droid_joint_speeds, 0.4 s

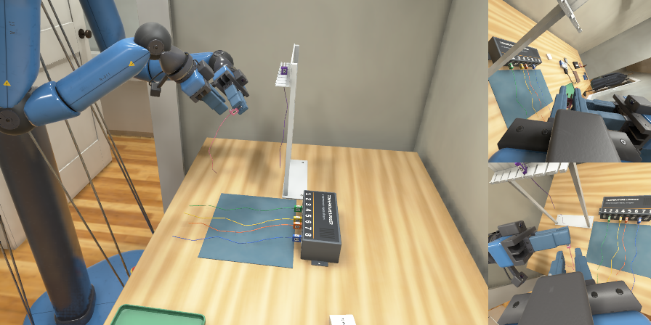R joints -5 -23 142 9 -79 8, 409 -154 276, 63 21 -75, 6 -97 -23, 22. L joints -21 6 92 73 -68 -27, 460 -142 266, 6 -97 -22, -63 -21 74, 15. Torso joints 804. Base. Camera 301 -1018 609, 17 85 -50, 98 -19 0

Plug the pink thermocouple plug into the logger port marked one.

[-0.04, 0.04, -0.14, -0.02, 0.10, 0.02, 0.77, 0.00, 0.00, 0.00, 0.00, 0.00, 0.00, 1.00, 0.000, 0.000, 0.000, 0.000]
